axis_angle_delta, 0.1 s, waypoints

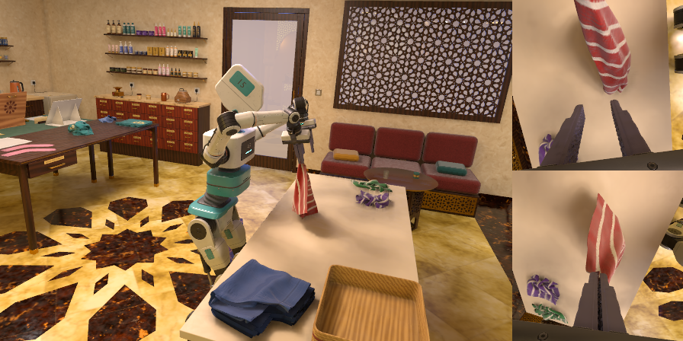R 457 -94 371, 15 42 -89, -98 -1 -17, 2. L 450 107 372, 26 0 -96, -96 -2 -26, 40. Base. Camera 805 -1822 857, -30 90 -30, 94 33 5

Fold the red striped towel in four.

right position: 0.0 0.0 0.0; rotation: 0.94 0.33 0.03 0.6; gripper: 0.2
left position: 0.0 0.0 0.0; rotation: -0.13 0.06 0.99 0.5
base: 0.0 0.0 0.0
